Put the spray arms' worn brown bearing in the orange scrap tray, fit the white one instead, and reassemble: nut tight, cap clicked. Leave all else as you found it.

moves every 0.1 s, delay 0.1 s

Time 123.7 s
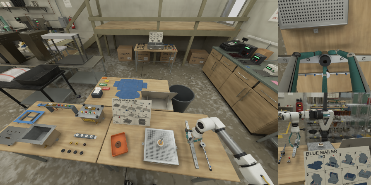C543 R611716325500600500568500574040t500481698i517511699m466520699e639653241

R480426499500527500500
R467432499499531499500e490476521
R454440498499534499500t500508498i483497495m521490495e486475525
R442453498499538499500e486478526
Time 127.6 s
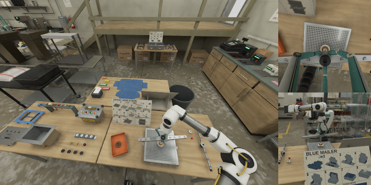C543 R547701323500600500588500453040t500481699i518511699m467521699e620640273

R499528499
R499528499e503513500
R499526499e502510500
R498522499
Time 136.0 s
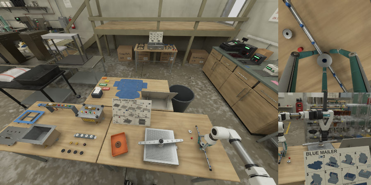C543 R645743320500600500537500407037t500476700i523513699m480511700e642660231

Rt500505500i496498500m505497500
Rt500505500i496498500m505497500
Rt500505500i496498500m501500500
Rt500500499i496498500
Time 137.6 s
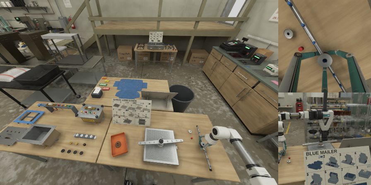C543 R645738320500600500537500407023t500483699i516510699m485509700e642658230

R498447499500498499500t500514496i484490494m518488493
R498445499499496499500
R497439499499493500500
R496432499499489500500i483490493
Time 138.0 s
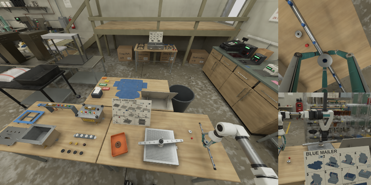C543 R645721320500600500540500408022t500483699i516509699m485509700e641655231

R490427499500487500500
R483427499500485500500e494479512
R469432500500484500500e494478513
R457440500500483500500
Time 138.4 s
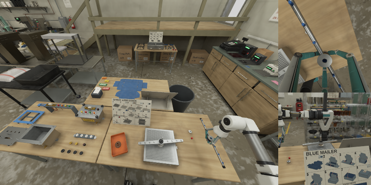C543 R642700320500600500552500415022t500483699i515510699m485509700e640649234

R445452499500478499500
R436465499499474499500
R430477499499472500500
R426487500499473500500i485489494
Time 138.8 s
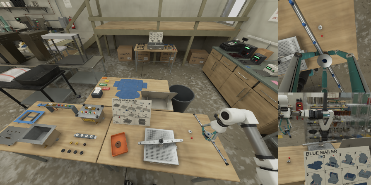C543 R625686321501600500572500430022t500483699i515510699m485508700e638644239

R425493500500476501500e492491519
R424496499500479501500
R424497499500481501500
R424498499500482501500
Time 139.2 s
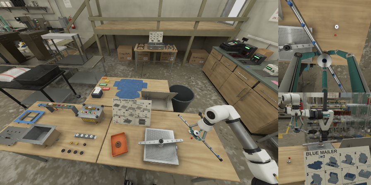C543 R601684321501600500588499452022t500483699i516509699m485508700e635641246

R424499499500482501500
R425498499500483500500e482489532
R424498499500483500500e479489535
R424497499500482500500e476489537
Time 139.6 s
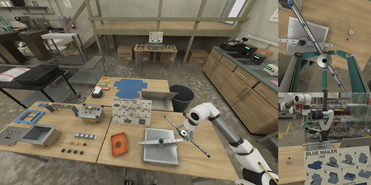C543 R577684321501600500595499470022t500483699i516509699m485509700e629637257

R426498500500481501500e473488537
R430500499500480501500
R445508499500484501500
R461516498500489501500
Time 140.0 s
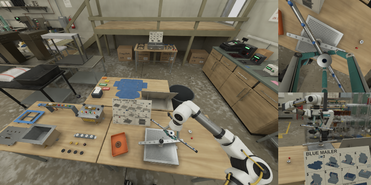C543 R555684321501600500600499491022t500483699i516509699m485508700e621634269

R479515499500494501500
hold
hold
hold
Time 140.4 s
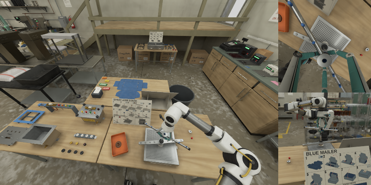C543 R548689321500600500600500498022t500483699i516509699m485508700e619635272

hold
R499504498
R499509498
R500514498
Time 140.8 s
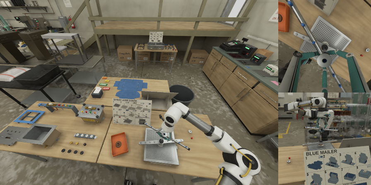C543 R548691321500600500600500498022t500483699i516509699m485508700e620636272

R500517499
R499520498
R498522499
R498525499
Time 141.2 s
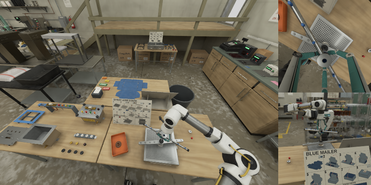C543 R548696321500600500600500498022t500483699i516509699m485508700e621639272

R499527499
R499526499
R499524499e503509499
R499519498
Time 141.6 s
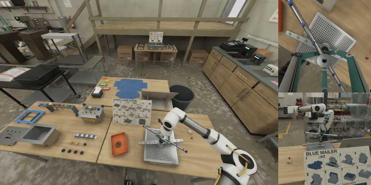C543 R548705321500600500600500498022t500483700i516509699m486508700e621643272

R499515498
R499511498
R499510499
R499506499
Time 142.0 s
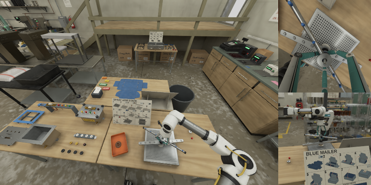C543 R548710320500600500600500498022t500483700i516509699m486508700e622644272

hold
Ri483491494
hold
hold
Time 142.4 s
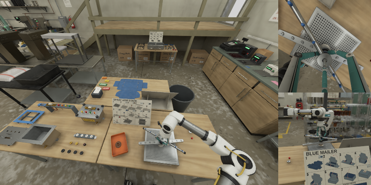C543 R548712321500600500600500498022t500483700i516509699m486508700e622645272

R499499499t500507498i492495497m509494497
Rt500499500i500499500m501500500
Ri501500500m499500500
Rt500499500i501501500m499501500
